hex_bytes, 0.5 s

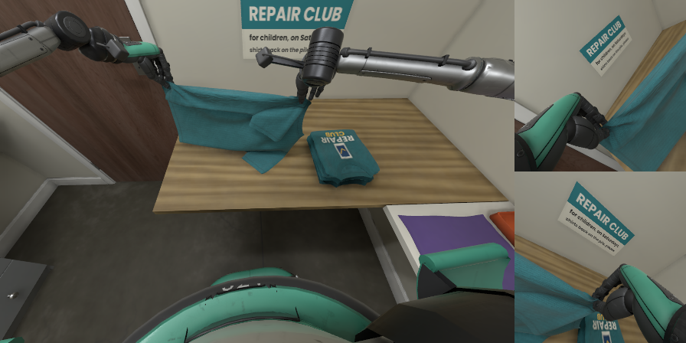R 131 271 468, 7 95 29, 25 -30 92, 0, tips 12 35 125, 22 48 125, 7 52 127, -12 47 122, -28 49 110. L -275 270 541, 15 96 25, -48 30 -82, 0, tips 17 -35 125, 22 -51 126, 4 -50 126, -13 -47 121, -27 -49 110. Base. Head -9 49. Camera 531, 1 81 59, 100 -1 0

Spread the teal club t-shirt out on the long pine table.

8209339B979D7F57FDFF28008008008008008008008008008008008008008008007616E69B08497E4805FFF800800800800800800800800800800800800800800800800800800800800
